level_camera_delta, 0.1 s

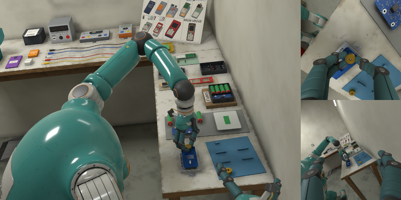R 168 713 759, 7 7 99, 90 42 -10, 126, tips 0 -75 146, 12 74 147, -12 74 147. L 40 944 1204, 0 100 -1, 73 1 68, 18, tips 0 18 146, 12 -17 146, -12 -16 146. Base. Camera 995, -6 52 85, 99 11 0

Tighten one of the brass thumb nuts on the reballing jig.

R500500500 L500500499500557500485t500491497i500505498m500506498 B500500500
